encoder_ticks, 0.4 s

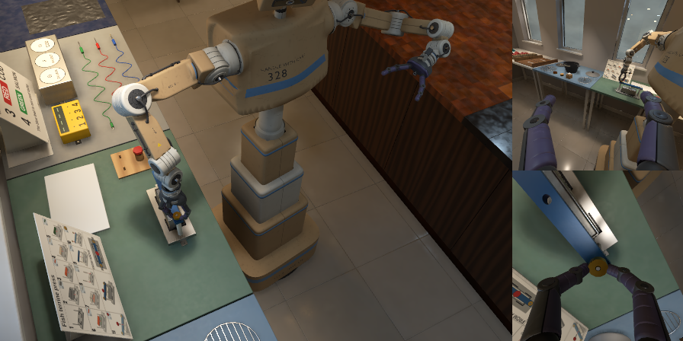R joints -20 101 -30 108 -39 -4 63, 185 -552 145, 1 -1 -100, 75 66 0, 21, tips 0 -19 145, 0 19 146. L joints 15 63 8 96 -78 51 137, 348 300 449, 17 -98 -14, -96 -20 19, 126, tips 0 75 146, 0 -74 147. Torso joints 723. Base. Camera 1051 -881 1528, -49 38 -78, 59 81 3
1823,3196,1702,3277,1610,1999,2770,21,0,-19,145,0,19,146,2219,2765,2143,3139,1155,2631,3603,126,0,75,146,0,-74,147,723,0,0,2048

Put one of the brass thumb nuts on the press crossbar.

1903,3172,1653,3272,1570,1995,3405,6,0,3,135,0,-13,130,2221,2765,2141,3137,1156,2631,3603,126,0,75,146,0,-74,147,723,0,0,2048
